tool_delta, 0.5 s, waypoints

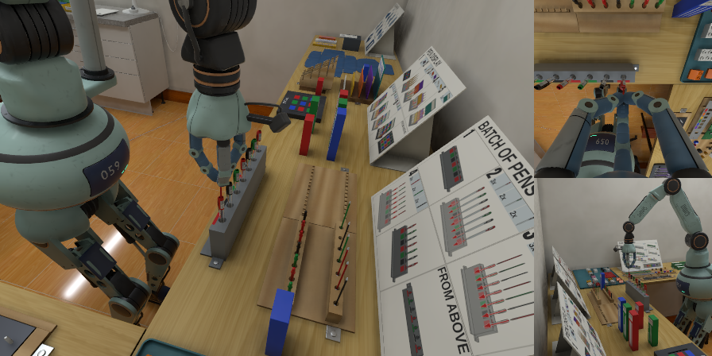R -57 296 371, -1 100 0, -70 0 -71, 0, tips 0 -7 147, 7 4 146, -8 4 146. Base. Camera 1270, 4 62 78, 100 -6 0

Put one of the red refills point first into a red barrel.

R500500536500500500501i500500500m500501500
